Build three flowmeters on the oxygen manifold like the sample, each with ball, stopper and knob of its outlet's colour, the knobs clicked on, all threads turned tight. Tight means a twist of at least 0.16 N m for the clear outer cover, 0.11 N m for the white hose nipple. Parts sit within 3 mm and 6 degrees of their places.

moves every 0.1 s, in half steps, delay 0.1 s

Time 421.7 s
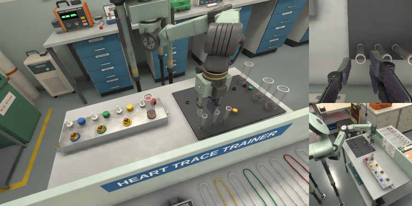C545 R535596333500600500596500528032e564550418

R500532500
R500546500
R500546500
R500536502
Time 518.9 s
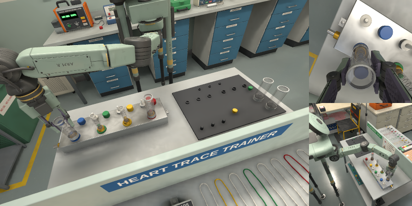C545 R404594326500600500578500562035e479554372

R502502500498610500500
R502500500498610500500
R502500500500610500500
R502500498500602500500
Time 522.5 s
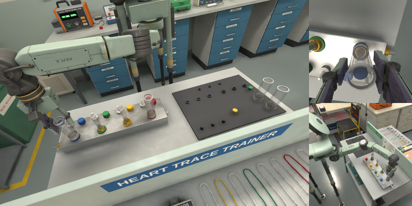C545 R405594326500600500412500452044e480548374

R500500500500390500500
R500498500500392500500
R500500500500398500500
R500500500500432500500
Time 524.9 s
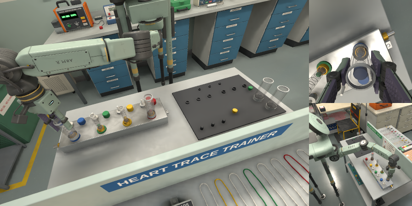C545 R404594326500600500404500530035e480549373

R500500500500608500500
R500500500500610500500
R502500500500612500500
R502500500500612500500
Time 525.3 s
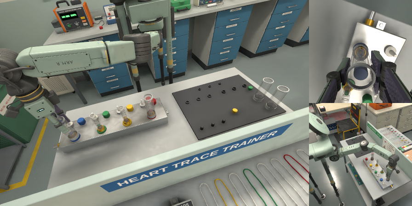C545 R404595326500600500453500588035e480551373

R502500500500610500500
R502500500500608500500
R502500500500608500500
R502500500500610500500
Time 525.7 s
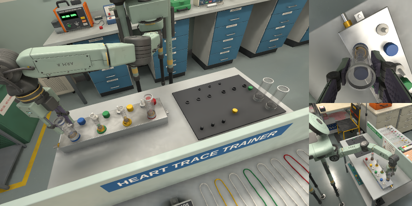C545 R404595326500600500530500595035e480553372

R502500500500610500500
R502500500500610500500
R502500500500608500500
R502500500500610500500
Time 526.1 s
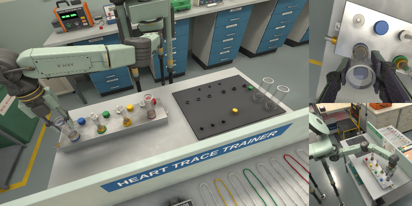C545 R404595326500600500589500545035e479554372

R502500500500608500500
R502500500500610500500
R502500498500602500500
R500500498500566500500
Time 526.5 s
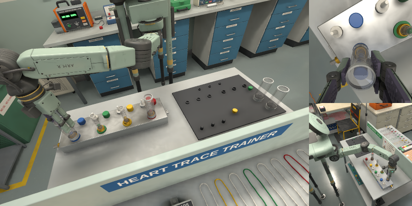C545 R404595326500600500595500469035e479556371

hold
hold
hold
R502500500500500500510
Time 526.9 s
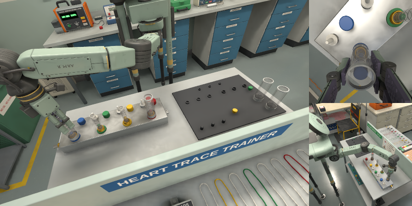C545 R404595326500600500587500451035e479556371

R502500500500500500509
R500500500
hold
R500500500500476500500
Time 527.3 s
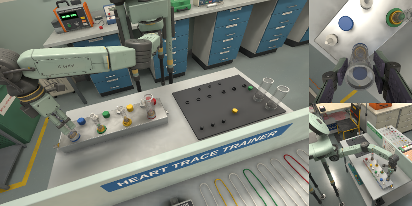C545 R405595326500600500587500451044e479556371

R500500500500434500500
R500500500500402500500
R500500500500390500500
R500500500500390500500
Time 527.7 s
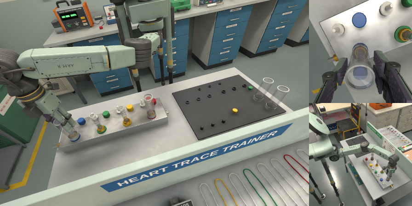C545 R404595326500600500600500498044e479555371

R500500500500390500500
R500500500500390500500e500500500
R500500500500390500500
R500500500500392500500
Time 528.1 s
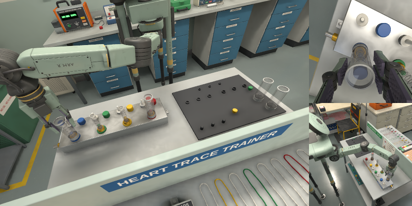C545 R405595326500600500571500570044e479554372

R500500500500392500500
R500500500500390500500
R500500500500390500500
R500500500500390500500
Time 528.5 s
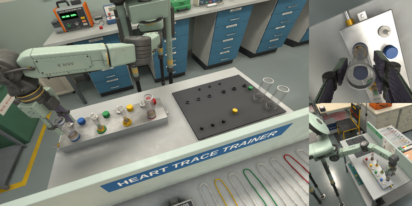C545 R404595326500600500501500600044e480553372

R500500500500388500500
R500500500500392500500
R500500500500392500500
R500500500500392500500
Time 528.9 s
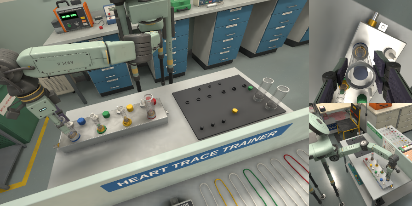C545 R404595326500600500429500571044e480551373

R500498500500388500500
R500500500500390500500
R500500500500392500500
R500500500500390500500
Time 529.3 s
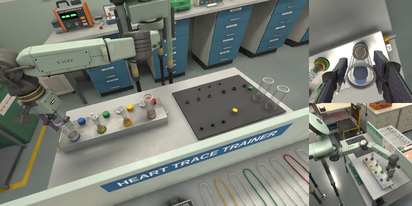C545 R404595326500600500400500499044e480549373

R500500500500390500500
R500500500500390500500
R500500500500388500500
R500500500500392500500
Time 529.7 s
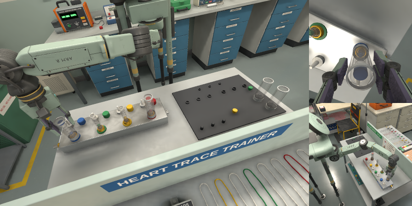C545 R405595326500600500424500435044e480547374

R500500500500392500500
R500500500500414500500
R500500500500458500500
hold
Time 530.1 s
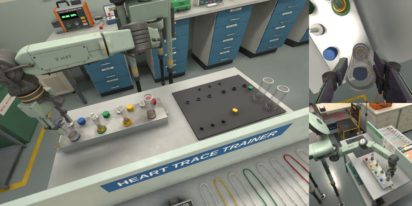C545 R405595326500600500490500400044e480544375

hold
R500500500500500500486
hold
hold
hold
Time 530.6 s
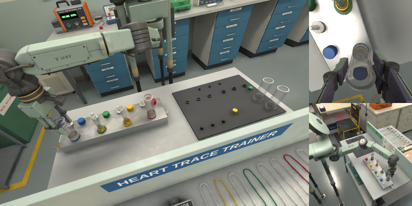C545 R405595326500600500492500400039e480544375

hold
hold
R500500500500500500492
hold
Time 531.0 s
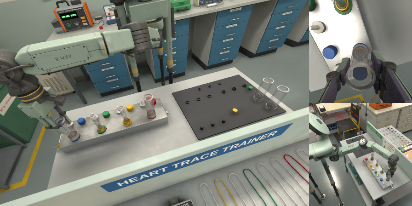C545 R405595326500600500492500400035e480544375

R500500500500526500500
R500500500500568500500
R500500500500602500500
R500500500500614500500
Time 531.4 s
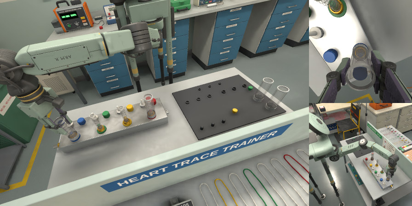C545 R404595326500600500471500404035e480545375

R500500500500616500504
R500500500500614500500
R500500500500616500500
R500500500500612500500
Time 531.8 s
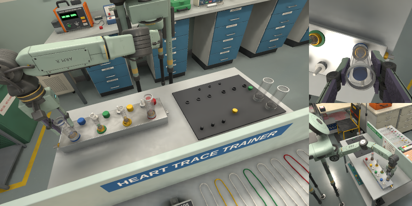C545 R404595326500600500410500457035e480547374

R500500500500616500500
R500500500500614500500
R502500500500616500500
R502500500500614500500
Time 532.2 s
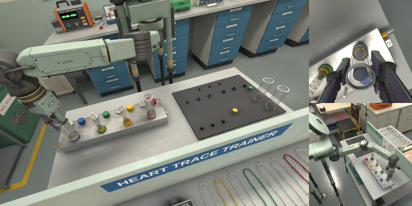C545 R404595326500600500407500537035e480550373

R502500500500614500500
R502500500500614500500
R502500500500614500500
R502500500500616500500
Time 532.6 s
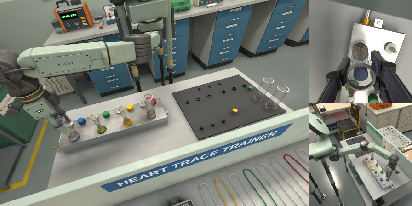C545 R404595326500600500463500593035e480552372

R502500500500614500500
R502500500500612500500
R502500500500616500500
R502500500500614500500
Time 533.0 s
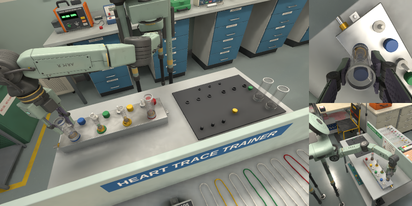C545 R404595326500600500544500590035e480554372

R502500500500614500500
R502500500500612500500
R502500498500602500500
R500500498500580500500
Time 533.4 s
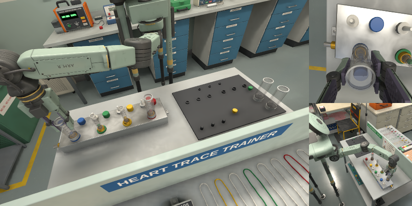C545 R404595326500600500596500529035e479555371

R500500498500562500500
R500500500500556502500
R502500500500556500500
R502500500500558500500
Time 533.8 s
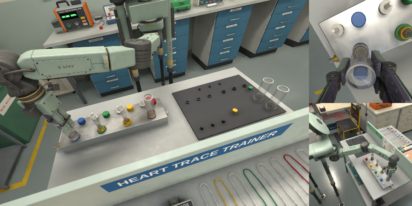C545 R404595326500600500599500485035e479556371

R502500500500546500500
R502500500500524500500
hold
R500500498
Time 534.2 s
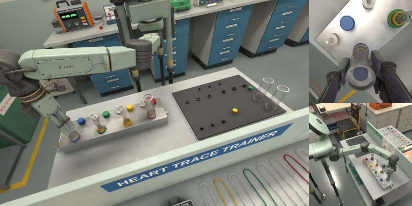C545 R404595326500600500588501453035e480556371

hold
hold
R500500498498502500513
hold
hold
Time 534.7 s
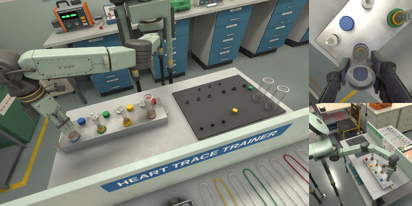C545 R404595326500600500587500451035e480556371

hold
hold
hold
hold
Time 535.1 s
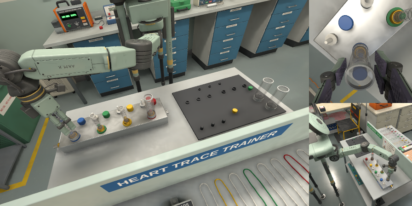C545 R404595326500600500587500451048e480556371

hold
R500486500
R500468500
R502440502
R508422503500498500500
R524422504500496500500
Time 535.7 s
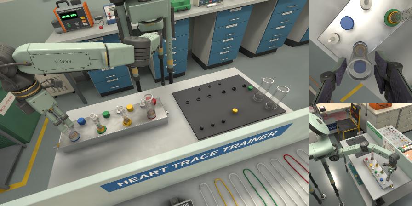C545 R405589326500600500587500451048e478553372

R543436507500494500486
R571462509500490500500
R593486512500488500500
R605500516502486500500
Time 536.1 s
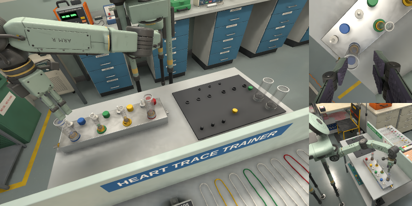C545 R413575327500600499589500455040e484546374

R609504517502486498500e611492515
R611506517502486498500e608490523
R611508517502486500500e605498526
R609508517502484500500
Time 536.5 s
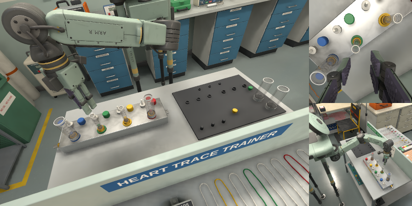C545 R436576331500600499593500464034e508545376

R609508517502484498500
R611506517500486498500
R613508517500486500500
R609506517502486500500e583494555
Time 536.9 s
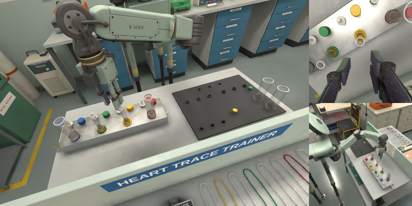C545 R456577334500600500596500473034e528546384

R611506515502484498500e577480564
R609506517502486498500e571488564
R609508517502486500500
R611512515500486500500
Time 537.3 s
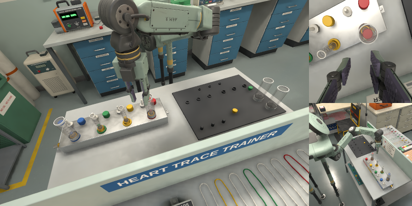C545 R479578337500600499599500483034e545545396

R609514515500486498500
R603522516500486498500
R601530515502486500500e547506564
R605536516500486500500e543494573
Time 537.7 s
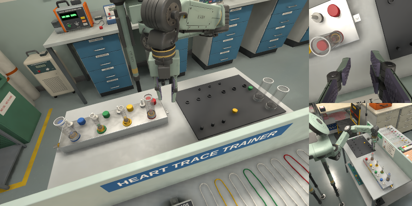C545 R504582341500600500600500495034e558549408

R605538516500486498500e540502569
R602538518500486498500e537518560
R603540516500486500500
R605538516500486500500
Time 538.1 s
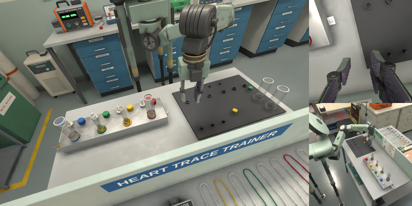C545 R526589344500600500600500505034e566550422

R603538516500486500500
R601538515500486498500
R603540514500486498500
R603538516500486500500
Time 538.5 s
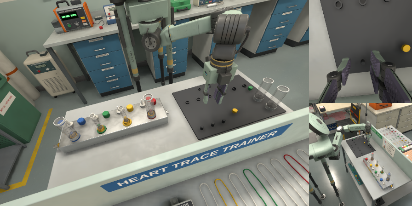C545 R547597348500600500599500515034e572556432

R599538515500486500500
R591540514500488498500
R575542512500490498500
R547534507
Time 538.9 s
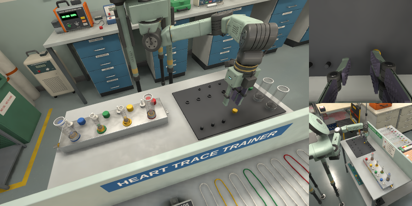C545 R566605351499600500597501524034e575562439

R524526504500496498500
R508514501
hold
R500500500
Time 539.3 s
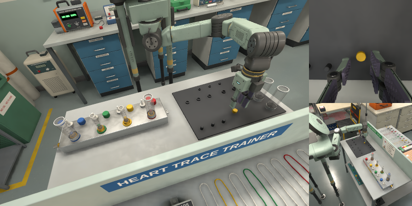C545 R575612352500600500596500528034e576564441

hold
R500502500
R500514500
R500528500
R500532498
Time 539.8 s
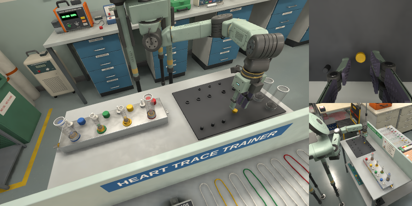C545 R575614352500600500596500528034e576565441

R500530498
R500522500
R500514502
R500506500
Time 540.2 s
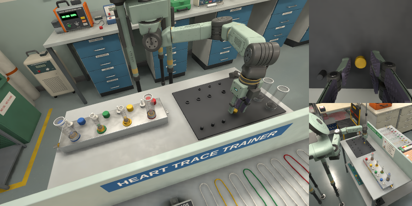C545 R575619352500600500596500528034e577568441

hold
hold
R500500500500500500477
hold
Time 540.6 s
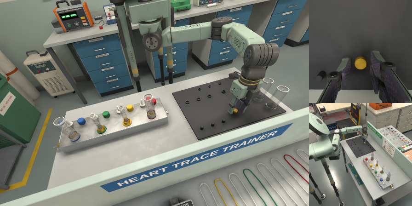C545 R575620352500600500596500528034e577568442

hold
hold
hold
hold
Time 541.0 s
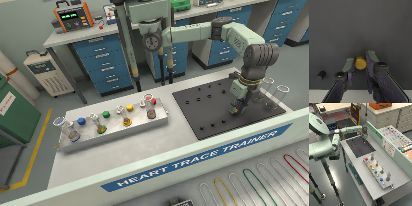C545 R575620352500600500596500528019e577568442

hold
hold
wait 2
R496488499
R488474498
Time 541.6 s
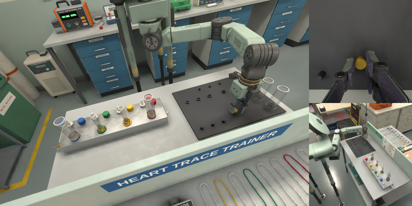C545 R575620352500600500596500528018e577568442

R468458497
R446448496
R422446492
R406450490500500502500
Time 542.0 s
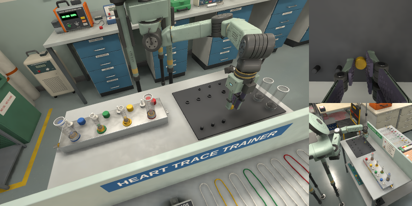C545 R569612351501600500596499528018e576564440

R396452490
R398454490
R396452490
R396452490
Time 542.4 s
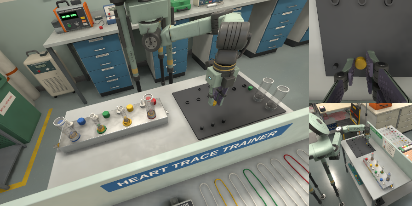C545 R546600349500600500596500528018e573558435

R396452490
R398454490
R398454490
R398454490
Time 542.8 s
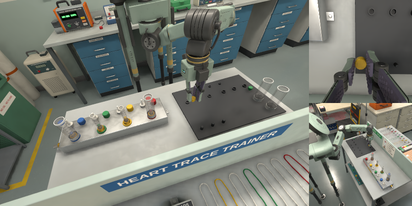C545 R524590347500600500596500528018e568551425

R399452488
R401454489e453458450
R398460490
R394468490
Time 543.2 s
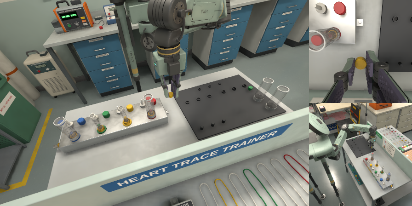C545 R502580345500600500596500528018e559543414

R394484490
R392496490
R386504489
R388508489
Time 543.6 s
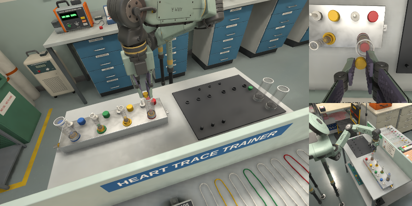C545 R483577343500600500596500528018e547537403

R398514490e438514442
R412518491e447524447
R440520493e463520464
R466516497
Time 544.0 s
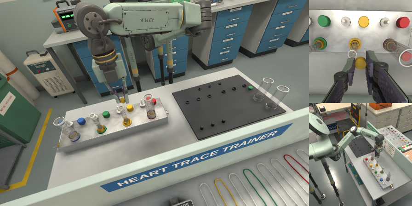C545 R462580341500600500596500528018e534539391

R488510500
hold
hold
hold
R502510498
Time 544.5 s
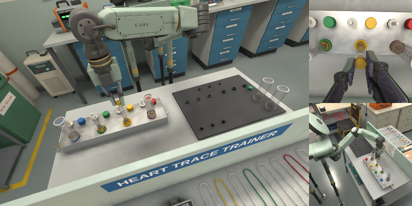C545 R457582341500600500596500528018e531540389

R502520498
R500520498
R500516500
R500514500
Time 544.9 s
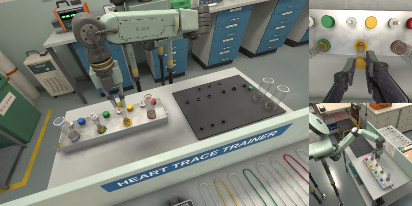C545 R457585340500600500596500528018e532542388

R500514500
R500514500
R500518500
R500520498
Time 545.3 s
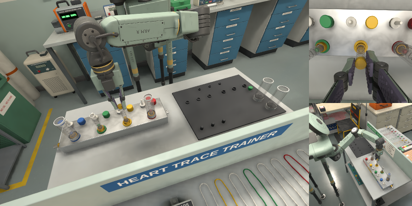C545 R457587340500600500596500528018e533542388

R500520498
R502520498
hold
R502510498
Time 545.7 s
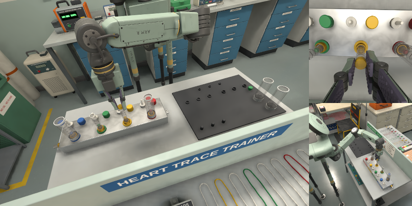C545 R457588340500600499596501528018e533543388

R500502498
hold
hold
hold
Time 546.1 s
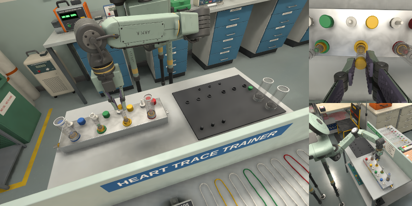C545 R457588340500600500596500528018e533543388

R502500500500500500511
hold
hold
hold
